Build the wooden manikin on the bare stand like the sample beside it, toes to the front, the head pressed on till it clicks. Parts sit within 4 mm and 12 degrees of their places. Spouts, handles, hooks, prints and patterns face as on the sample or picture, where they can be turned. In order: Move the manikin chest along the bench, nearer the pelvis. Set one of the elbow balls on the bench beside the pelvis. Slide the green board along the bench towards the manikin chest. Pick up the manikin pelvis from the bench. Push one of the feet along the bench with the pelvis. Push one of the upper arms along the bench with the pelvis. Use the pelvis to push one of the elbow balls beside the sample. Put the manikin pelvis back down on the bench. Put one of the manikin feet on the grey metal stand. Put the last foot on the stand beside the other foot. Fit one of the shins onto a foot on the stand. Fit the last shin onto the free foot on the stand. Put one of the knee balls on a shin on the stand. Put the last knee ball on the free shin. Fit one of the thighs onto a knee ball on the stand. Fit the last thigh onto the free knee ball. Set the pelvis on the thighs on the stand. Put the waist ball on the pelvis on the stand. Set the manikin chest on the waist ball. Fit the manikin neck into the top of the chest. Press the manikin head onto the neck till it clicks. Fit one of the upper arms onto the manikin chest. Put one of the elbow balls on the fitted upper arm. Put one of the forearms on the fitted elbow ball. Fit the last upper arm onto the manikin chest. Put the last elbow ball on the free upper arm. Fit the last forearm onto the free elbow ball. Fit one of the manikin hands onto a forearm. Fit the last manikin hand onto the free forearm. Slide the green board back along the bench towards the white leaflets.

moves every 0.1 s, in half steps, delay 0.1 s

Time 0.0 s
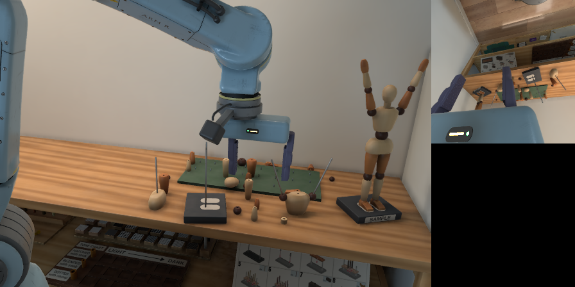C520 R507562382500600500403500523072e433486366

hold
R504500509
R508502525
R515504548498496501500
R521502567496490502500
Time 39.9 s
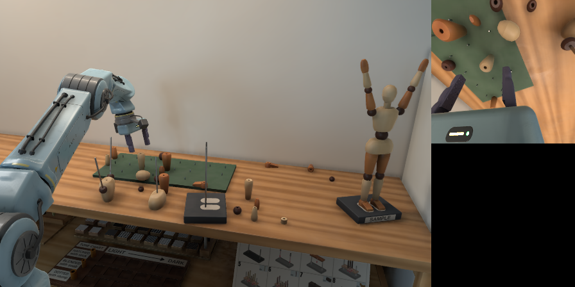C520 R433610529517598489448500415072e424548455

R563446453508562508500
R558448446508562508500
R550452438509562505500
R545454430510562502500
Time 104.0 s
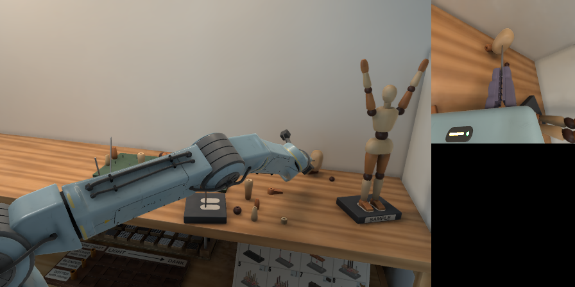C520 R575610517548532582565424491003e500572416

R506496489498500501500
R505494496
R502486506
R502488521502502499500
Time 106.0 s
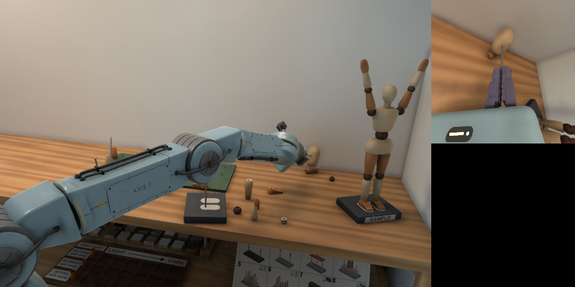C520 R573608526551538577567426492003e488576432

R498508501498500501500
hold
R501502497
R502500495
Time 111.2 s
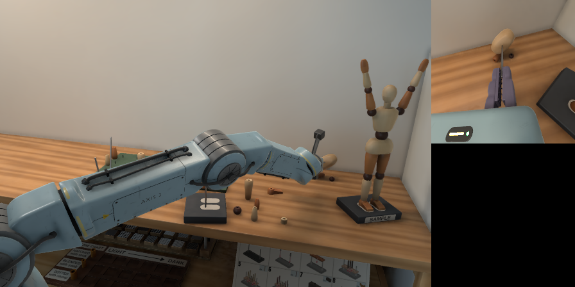C520 R582610510548529583588489453003e500571416

R504514509523514525500
R505514511523514525500
R505516511525514524500
R502514514525516524500
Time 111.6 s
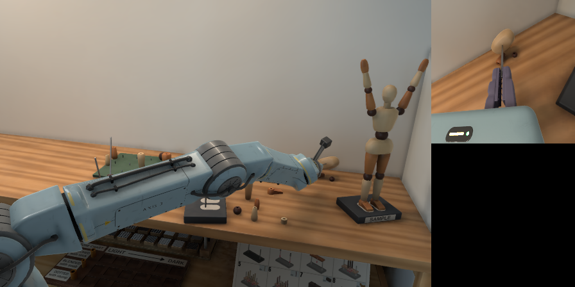C520 R583613512552525582582515444003e501577416

R502518514523516523500
R501516517523518523500
R499518520524520521500
R498516522521522519500
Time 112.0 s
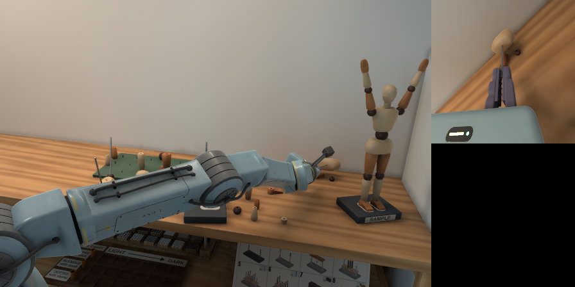C520 R584617515558520579569539439003e499583419

R498516522517520515500
R499510518513516510500
R497508514509512507500
R498502512506508504500
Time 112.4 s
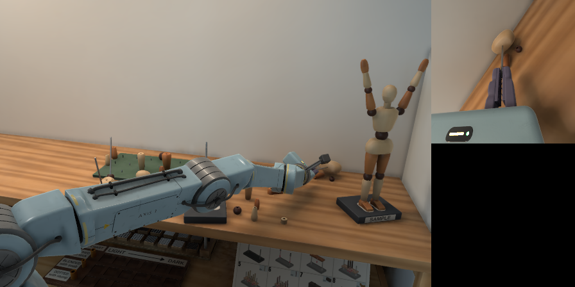C520 R584620519566519572556552436003e493590426

R499504507503506503500
R500502504503504501500
R499498503
hold
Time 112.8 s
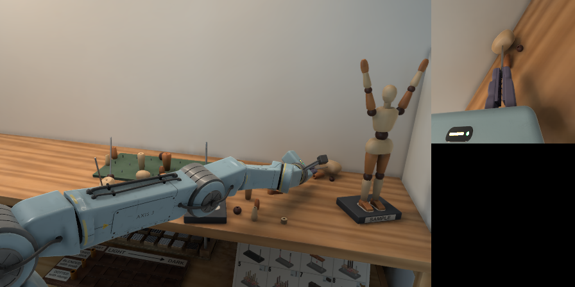C520 R583621521569519570552555434003e490595429

hold
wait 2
R500498500
Re497492508
R500498500e497490508
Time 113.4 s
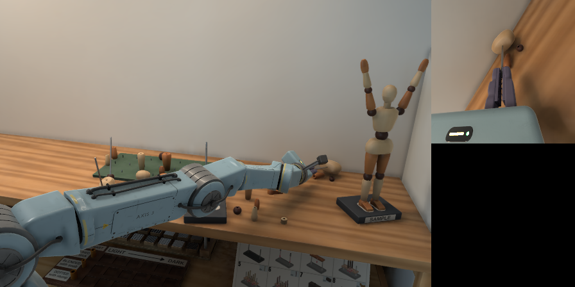C520 R583621521569519570552555435003e490595430

Re500494504
R504494498e501498502
Re501502502
Re500504500
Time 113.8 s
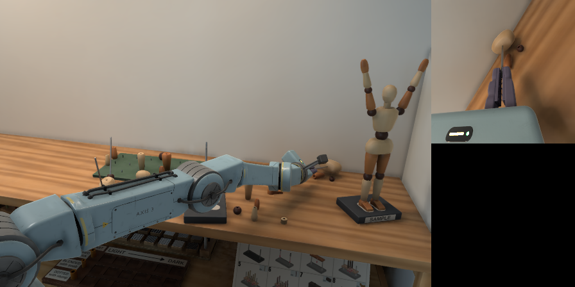C520 R583620521569519570552555435003e490594431

R500496500e500504500
R500500500e499504498
R500500500e501504502
Re501502502
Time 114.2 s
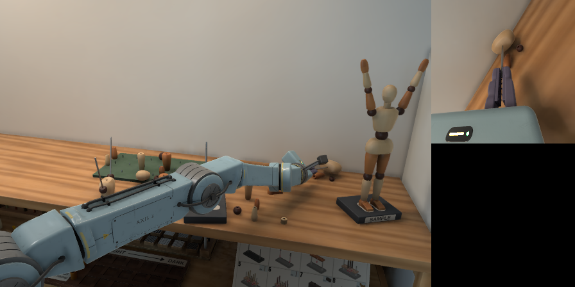C520 R583621521569519570552555435003e490595431

hold
hold
hold
R501500502
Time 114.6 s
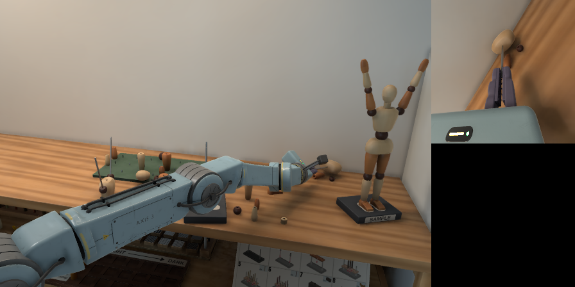C520 R583621521569519570552555435003e490595431

R500502504499502498500
R499506507498502496500
R496510512500500494500
R498512510
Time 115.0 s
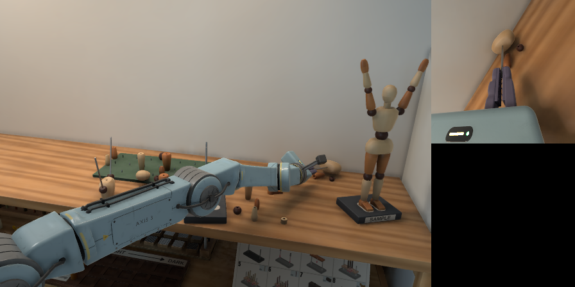C520 R583622522570518569552553434003e489597432

R498514505
R501508502499500498500
R501506502
R500502500
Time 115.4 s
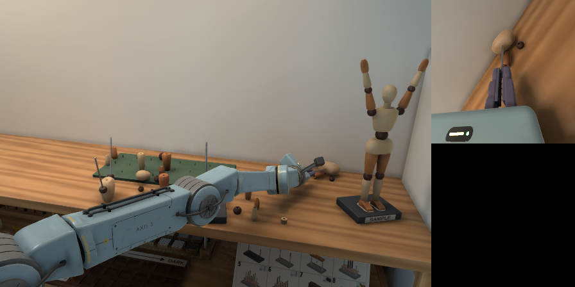C520 R583624523570518569553552433003e488603432

R497500497502500499500
R494500496
R495498493
R495498493
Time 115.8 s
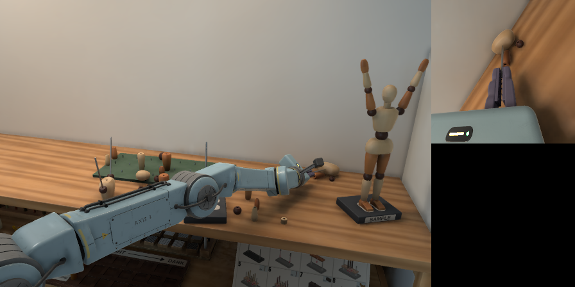C520 R582624522570517570553552434003e487600433

R494500492
R493500494
R494498492500498500500
R492500492
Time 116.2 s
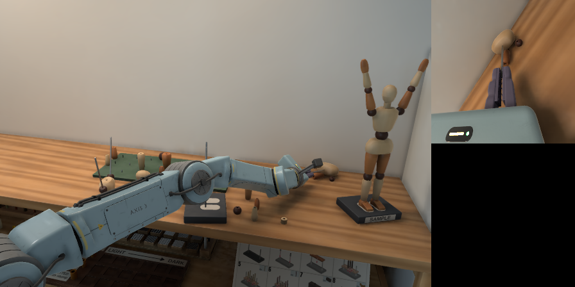C520 R581624521570517570553552434003e485594436

R492498492
R493500494
R495500493
R496498495
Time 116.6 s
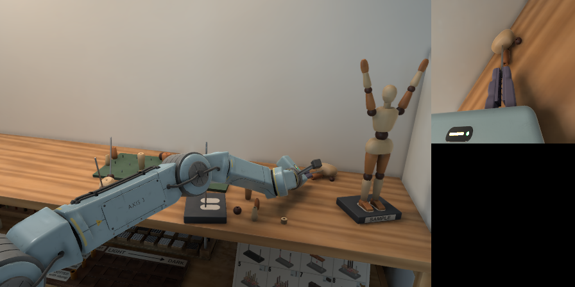C520 R579624519569518570554552434003e483589436

R497500497
hold
hold
hold
R499500498500498500500
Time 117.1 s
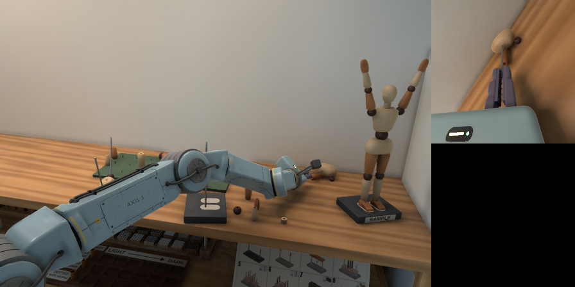C520 R579624519569518570554552434003e482588437

R498500496500496500500
R498498494499496498500
R497498493499494498500
R495500489498492501500
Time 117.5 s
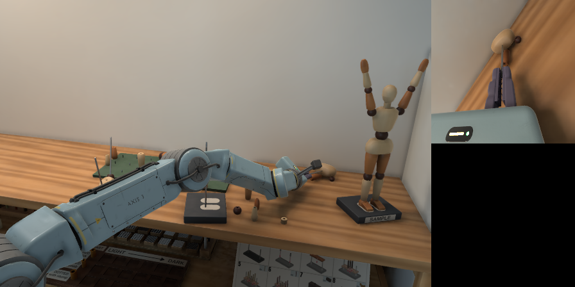C520 R578624518567518572556552435003e483586436

R494500485500492500500
R490500487500494500500
R488498487500496500500
R488498487500496500500
